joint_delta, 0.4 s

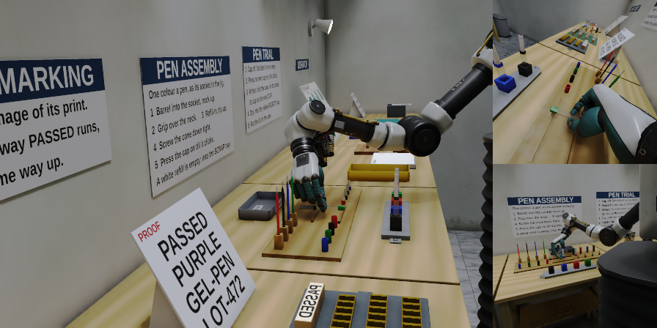R joints 45 11 69 52 -98 -41, 574 -180 37, -23 23 -95, 59 81 5, 0, tips 15 35 124, 16 56 125, 6 44 71, -10 40 63, -21 39 57. Torso joints 312. Base. Camera 1095 922 394, -28 -94 -20, -95 30 -5

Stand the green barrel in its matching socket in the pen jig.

R505502525506481522501t500509498i501491497m500500496r500500496l500500497 B500500500
